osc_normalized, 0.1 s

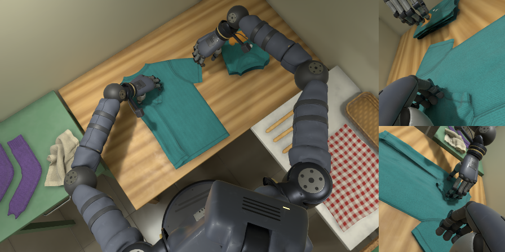R 612 -242 904, 0 0 -100, -1 100 0, 29, tips 15 25 124, 21 69 126, 4 69 125, -13 70 122, -28 72 110. L 615 12 819, 2 -6 -100, -30 95 -6, 77, tips 15 2 124, 21 -92 125, 4 -90 125, -13 -91 122, -27 -91 109. Base. Camera 145 68 1990, 23 -12 -96, -43 -90 0

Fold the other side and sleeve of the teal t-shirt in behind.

[0.000, 0.000, 0.000, 0.000, 0.000, 0.000, 0.39, 0.000, 0.000, 0.000, 0.000, 0.000, 0.000, 0.000, 0.000, 0.000, 0.000, 0.000, 0.000, 0.000, 0.000, 0.000, 0.003, -0.007, 0.000, 0.000, 0.000, 0.000, -0.77, 0.000, 0.008, -0.003, 0.000, -0.007, 0.001, 0.000, -0.010, 0.000, 0.000, -0.008, 0.000, 0.001, -0.013, -0.004, 0.000, 0.000, 0.000]
